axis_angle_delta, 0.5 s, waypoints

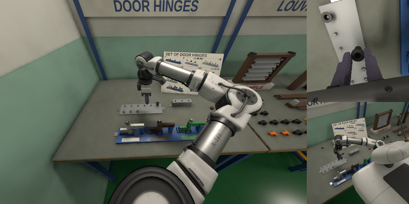R 690 14 120, 2 0 -100, -100 0 -2, 22. Base. Camera 252 -4 519, 72 -3 -69, -4 -100 0

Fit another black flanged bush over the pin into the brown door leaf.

position: -14.9 -5.9 6.0; rotation: -0.77 -0.46 -0.44 0.7; gripper: 2.0
base: 0.0 0.0 0.0
